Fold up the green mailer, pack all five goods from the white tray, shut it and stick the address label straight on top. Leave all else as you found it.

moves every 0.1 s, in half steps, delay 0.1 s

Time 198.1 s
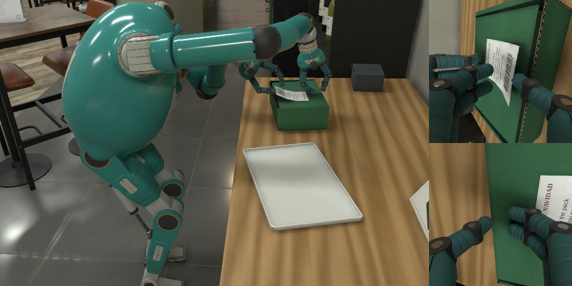C530 R584652596527596501404527500017t500482645i512517646m488516646e530589532 L550646595580558484441581496022t500522646i512484647m488483647e489670649

Lt500499500
Lt500498500
R500502497m500505501 Lt500498499i500501500m500501500
R502482493 Lt500494498i500504499m500504499
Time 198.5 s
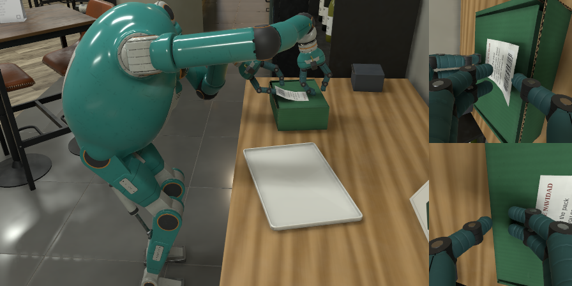C530 R584652596527596501404527500018t500482645i512517647m488517647e530589532 L550646595580558484441581496021t500521646i512483646m488483647e489670649

R503462486 Lt500490496i500507497m500507497
R506454472m500500499 Lt500484494i500511496m500512496
R508460459500502500500i500499499m500498499 Li500509496m500510496
R509464452m500497499 Lt500488494i500509496m500509496
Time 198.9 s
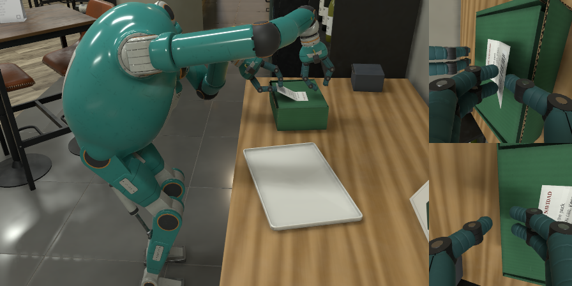C530 R585644591527596500404527500020t500482645i512519647m488520647e529586529 L550646595580558484441581496001t500510642i512491643m488492644e489670648

R509468458m500498500 Lt500490495i500508497m500509496
R505480476 Li500506498
L501496501500498494500t500488494i500509497m500512495
L510480504500496475500
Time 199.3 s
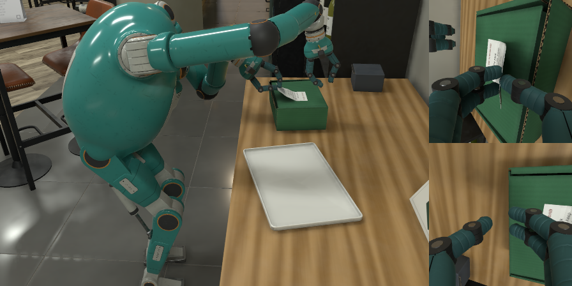C530 R587639584527596500404527501018t500482645i512517646m488518647e528584523 L550646595580558484441581496000t500507641i512494643m488493643e489670649

L521466505501494458500i500509497e505502540
L528460503501494458500t500487494e512496538
L534460501501498466500i500509496m500511495
L541470499500500475500i500510495m500511495
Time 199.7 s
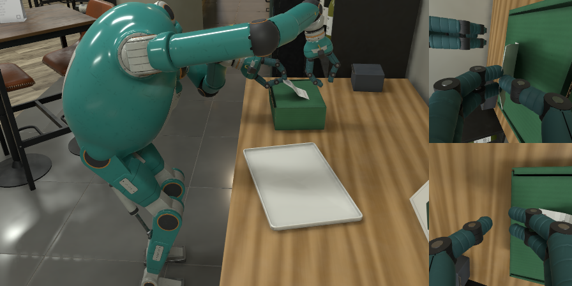C530 R587639584527596500404527501018t500482645i512517646m488518647e528584524 L555638595593534488465593494000t500507641i512495643m488494643e490670655

L544482499502500482500t500487494i500511495m500512495
L528490500500500489500
Lm500513494
hold
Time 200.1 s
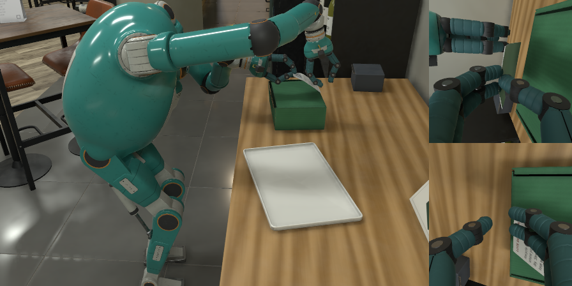C530 R587639584527596500404527501018t500482645i512517646m488518647e528584524 L562634595597523488476597495000t500506642i512495644m488494644e493668658

Lt500486493i500512495m500514494
L499504501501500501500
L494510500500500506500
L490518498500500511500t500485492i500513493
